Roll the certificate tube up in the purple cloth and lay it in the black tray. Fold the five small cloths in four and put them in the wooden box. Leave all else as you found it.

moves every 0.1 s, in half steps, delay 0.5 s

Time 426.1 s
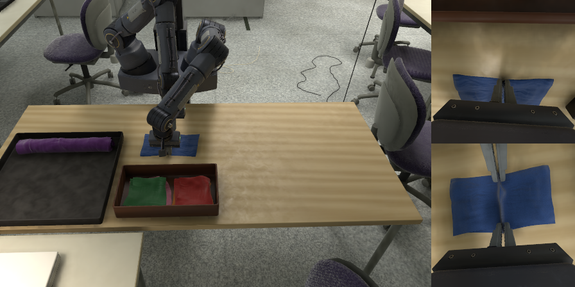C542 R455730517500595470400500502005e449606574 L455730490500595530400500502004e497640528

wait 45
R497502503 L497500501
R497498503 L497498501
R497492501 L499492502
R499484502 L499482504
R499472502 L499472504
R499466502 L497466501
R499470502 L499470502
R499482502 L499480502
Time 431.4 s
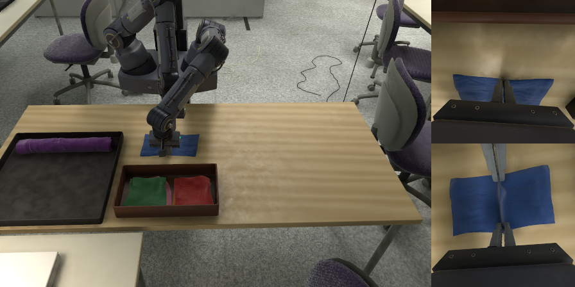C542 R455730517500595470400500502005e449606574 L455730490500595530400500502002e497640528

R497492501
hold
hold
hold
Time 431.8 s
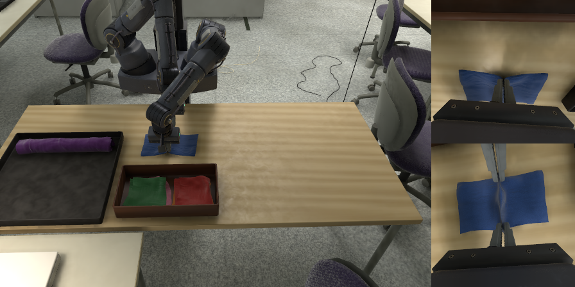C542 R455725517500596470400500502005e448603577 L455725490500595530400500502002e498637529

hold
R499478502 L499478502
R500456500 L499456502
R500436500 L499434504
R497424501e482468543 L499424502
R497420501500496500500 L497420501500498500500
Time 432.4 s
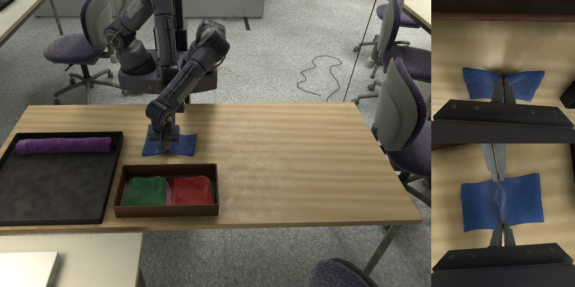C542 R455723517500596470400500502005e447602578 L455723490500595530400500502002e498635530

R496426499500492500500 L500426500500494500500
R487440494499486502500 L501440496500484500500
R482452492499478502500 L502452492500476500500
R476464490500472500500 L504464493501470498500
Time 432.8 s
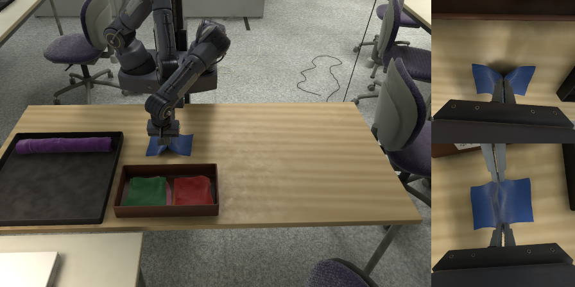C542 R455715517500596470400500502005e445598582 L455715490500596530400500502002e499631531

R474470488500468500500 L504468493500468500500
R473472485500466500500 L504470493500468500500
R473472485500466500500 L504472493500466500500
R474476483499466502500 L506476494499466502500
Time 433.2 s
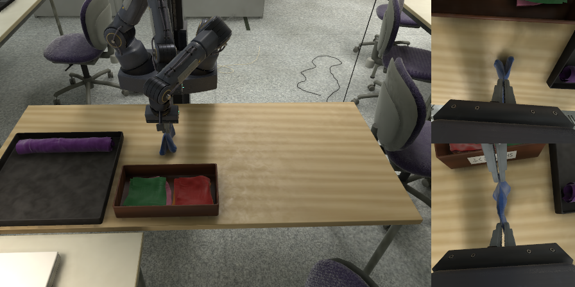C542 R454700516501595470400500496005e438591589 L455700489498596529400499496002e500624534

R476482482498466506500 L506482494499466504500
R479488479496468507500 L506488494498466508500
R480490477496468507500 L504492493495468509500
R478492476496468507500 L504492493493468508500
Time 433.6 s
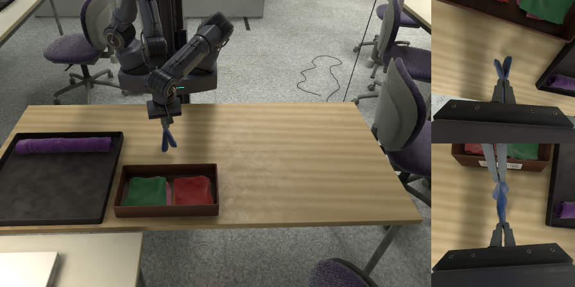C542 R449693513507596471403500474005e426585586 L456693488492596528403500474002e501621536

R478492476494468506500 L502492494494468506500
R480494477493468508500 L504492495494468506500
R481494475493468508500 L503492497494468506500
R481492473492468506500 L503492497493466508500
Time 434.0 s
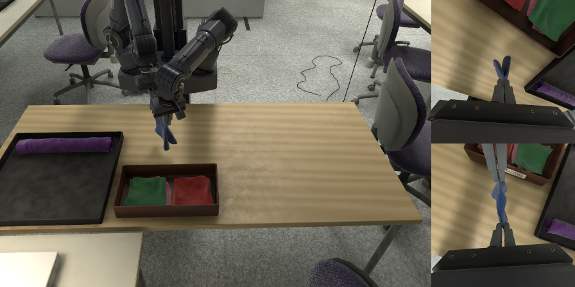C542 R444689509511595473413497451005e416582581 L457689486483595525413497451002e505618538

R483492474492468504500 L501494496492468506500
R483492474492468506500 L501492498492468506500e521482519
R483494474492468506500 L499492497492468506500
R486494472492468504500 L501492498492468506500
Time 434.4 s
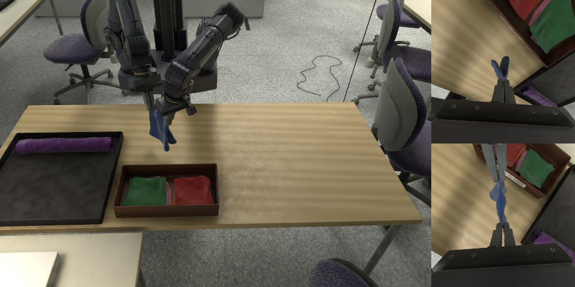C542 R440688504513595472425491435005e410582577 L458688484474595516425491435002e511614542

R484492470491466503500 L498492499491466503500
R484492470491468503500 L498492499491466503500
R486492472491468503500 L496492499491468503500
R488492471491468503500 L496492499491468501500
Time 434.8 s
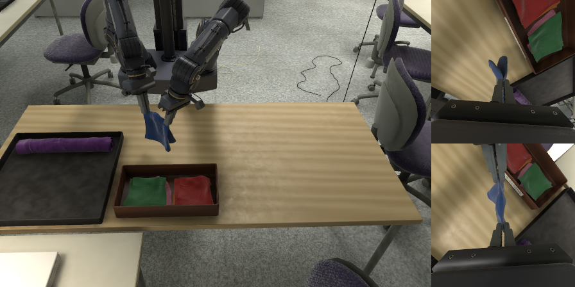C542 R436687497516594470446483418005e404583573 L458687483466594503446483418002e516609547

R488492471489468501500e475512480 L494492500491468501500
R490494472489468501500e474514477 L493492502491468501500
R492494472491470501500e470516476 L494494500491470501500
R494494479494476500500e477514480 L496494501492478500500
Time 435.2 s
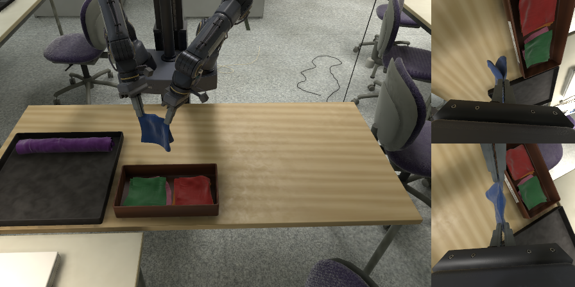C542 R433686492520593469465477409005e397584568 L458686482465593490465477409002e518603552

R496496486494484498500 L497496501494484500500
R497498495496492499500
L499498502500496500500
R502498501500498500500
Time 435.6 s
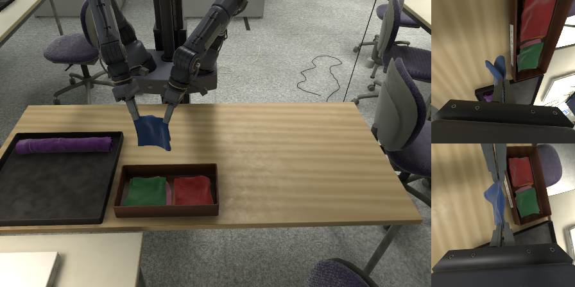C542 R431684485526591468487470405005e391587564 L457684482467591476488470405002e515597557

hold
R499498502
hold
hold
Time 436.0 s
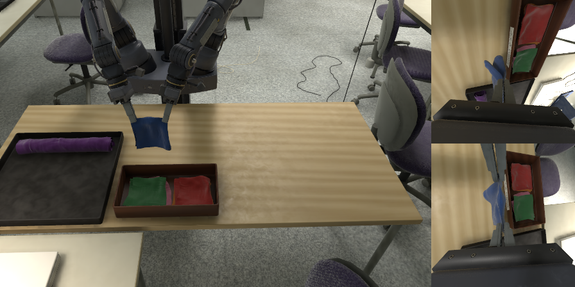C542 R430684481531590468502466406005e387589561 L457683482471590466502465406002e512594560

hold
hold
hold
hold
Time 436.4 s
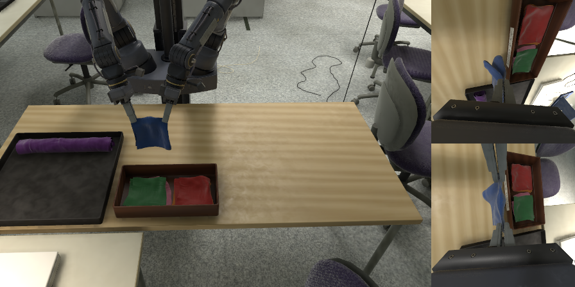C542 R430683481531590468503466406005e387589561 L457683482471590466503466406002e511594560

hold
hold
hold
hold
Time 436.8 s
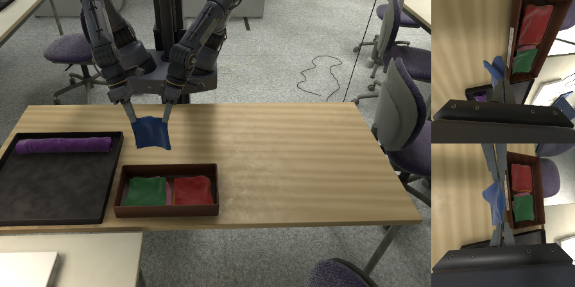C542 R430683481531590468503466406005e387589561 L457683482471590466503466406002e511594560

hold
R500498479494500500500 L500498479492500500500
R500498454485500500500 L500498454485500500500
R501498429477500499500 L501498431477500499500
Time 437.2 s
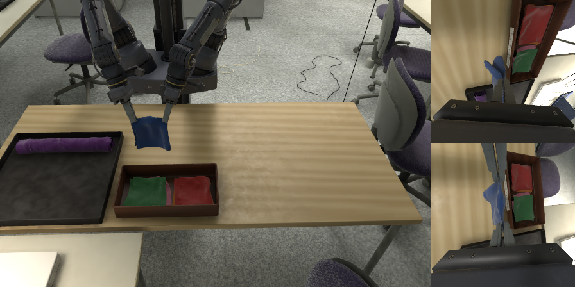C542 R430683481531590468503466406005e387589561 L457683482471590466503466406002e511594560

R502498415473500500500 L500498414473500500500
R502496408471500499500 L500496408469500499500
R500496408469500499500 L502498406469500499500
R501496410469500499500 L501496410468500501500
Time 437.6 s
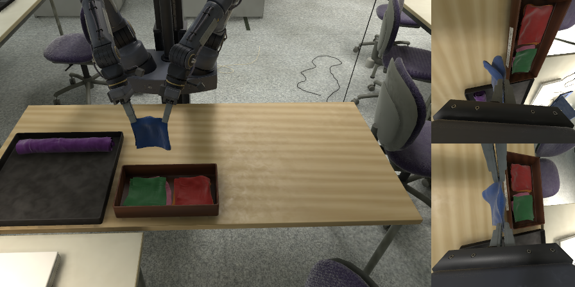C542 R430683480531589468503465406005e387589560 L457683481471590466503465406002e511595559

R502496408468500501500 L502496408468500501500
R502498408471502499495 L502498408471500499500
R502500408471500499500 L502498408471500499500
R502500408471500499500 L502500408471498499500
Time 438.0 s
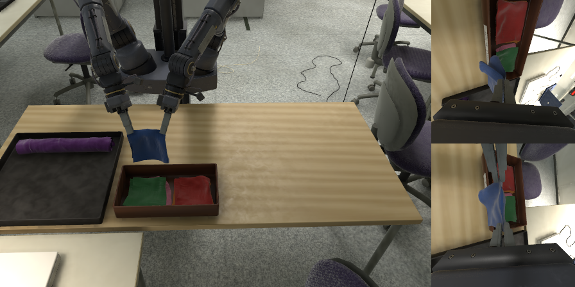C542 R430683462531582452503448414005e388594553 L457683463472582450502448415002e508599553

R501500410473500500500 L501500410473498500500
R503500411473500498500 L501500410473500500500
R502502408471500497500 L504502407473500500500
R504502409471500499500 L502502408473500500500
